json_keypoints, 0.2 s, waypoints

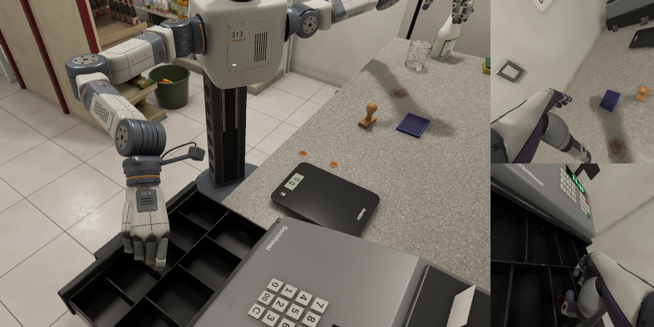R 735 -454 65, 18 -18 -97, 98 -8 20, 17, tips 17 25 106, 17 69 108, 6 43 73, -10 40 64, -22 40 56. L 398 483 294, 0 0 -100, -100 0 0, 96, tips 15 12 123, 21 -106 124, 4 -106 125, -13 -107 122, -28 -104 102. Base. Camera 1129 -456 626, -68 31 -67, 39 92 2
{"right": {"points": [713.0, -433.3, 180.7, 717.2, -452.8, 61.0, 753.1, -455.9, 68.4], "thumb": [16.9, 24.6, 106.2], "index": [17.1, 69.3, 108.2], "middle": [6.4, 43.5, 73.2], "ring": [-9.6, 40.5, 63.9], "little": [-21.6, 40.0, 56.5]}, "left": {"points": [398.0, 482.5, 414.2, 339.9, 482.6, 294.2, 455.9, 482.5, 294.2], "thumb": [15.0, 12.0, 123.1], "index": [21.1, -105.6, 124.2], "middle": [4.0, -106.2, 125.3], "ring": [-12.6, -106.9, 121.5], "little": [-28.2, -104.4, 102.2]}, "base": [0.0, 0.0, 0.000]}

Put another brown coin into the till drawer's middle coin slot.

{"right": {"points": [690.3, -387.4, 228.8, 694.0, -407.0, 109.0, 730.7, -410.1, 116.6], "thumb": [17.1, 24.7, 107.4], "middle": [6.4, 43.3, 74.5], "ring": [-9.6, 40.2, 65.3], "little": [-21.7, 40.0, 58.7]}, "left": {"points": [397.6, 482.8, 414.2, 339.6, 482.8, 294.2, 455.6, 482.7, 294.2]}, "base": [0.0, -0.1, 0.000]}
